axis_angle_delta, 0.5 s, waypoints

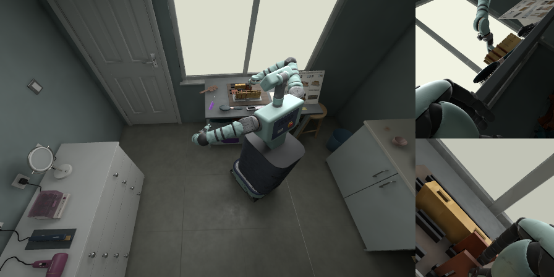R 586 -265 846, 6 -4 -100, 85 -51 7, 0, tips 13 31 104, 14 44 105, 5 37 54. L 463 295 706, 35 -60 -71, -24 68 -69, 18, tips 13 -24 105, 18 -55 105, 3 -55 106. Base. Camera -398 812 1996, 49 -28 -82, -54 -84 -4

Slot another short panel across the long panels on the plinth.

right position: -0.2 0.1 8.3; gripper: 0.1; thumb: 0.1 0.9 -0.3; index: 0.2 -0.9 -0.3; middle: 0.0 0.0 -0.2
left position: 0.0 0.0 0.0; gripper: 1.8; thumb: 0.0 0.0 0.0; index: 0.0 -0.1 0.0; middle: 0.0 0.0 0.0
base: 0.0 -0.1 0.1
